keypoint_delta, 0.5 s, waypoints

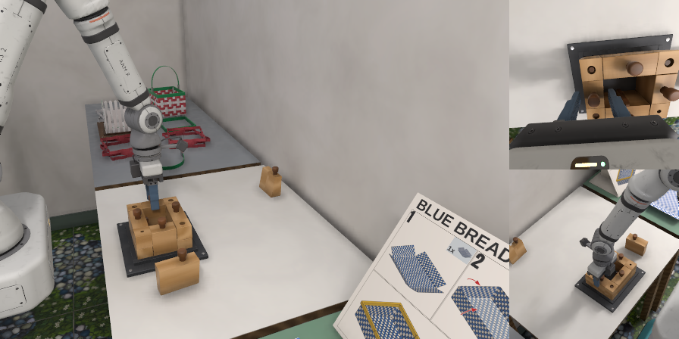R -258 488 890, 1 100 0, 40 0 -92, 50. Camera 579, 1 41 91, 100 -2 0

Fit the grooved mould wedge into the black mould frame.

R566437543503500497500500505
